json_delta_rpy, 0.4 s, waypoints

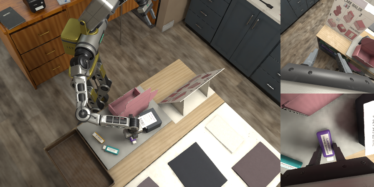R 434 -456 30, 0 0 -100, 80 60 0, 37. L 385 222 395, 56 -15 -82, -26 -97 0, 60. Base. Camera 469 -1018 1546, -3 51 -86, 97 21 9

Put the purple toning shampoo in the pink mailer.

{"right": {"position": {"x": 0.1, "y": -0.1, "z": 24.3}, "rotation": {"roll": -0.2, "pitch": 0.2, "yaw": -0.5}, "grip": 0.25}, "left": {"position": {"x": 0.1, "y": -0.8, "z": 0.6}}}
